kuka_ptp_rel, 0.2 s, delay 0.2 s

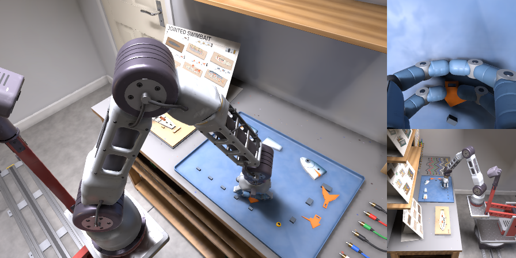R joints 38 24 125 26 28 -1, 705 -236 6, 19 12 -97, 51 -86 0, 0, tips 18 -8 130, 18 4 131, -18 14 130, -18 -14 130. Torso joints 303. Base. Camera 290 -466 806, 44 54 -72, 70 -71 -9

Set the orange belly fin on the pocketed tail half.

PTP_REL {A1 -2.22, A2 -4.81, A3 0.60, A4 -2.71, A5 3.09, A6 6.32}
